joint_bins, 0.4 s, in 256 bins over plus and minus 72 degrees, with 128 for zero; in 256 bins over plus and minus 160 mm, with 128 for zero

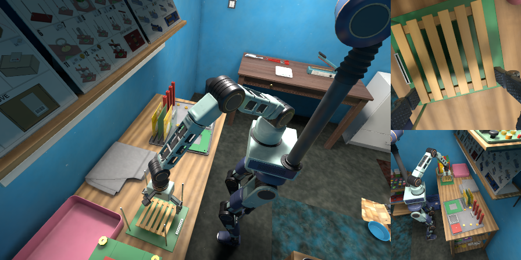R joints -47 55 -3 90 5 35 134, 413 387 48, -1 0 -100, 100 -4 -1, 137. Torso joints 422. Base. Camera 209 768 928, 16 -71 -68, -96 -28 7

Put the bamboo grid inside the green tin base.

128 132 128 127 128 126 128 237 128 128 128 128
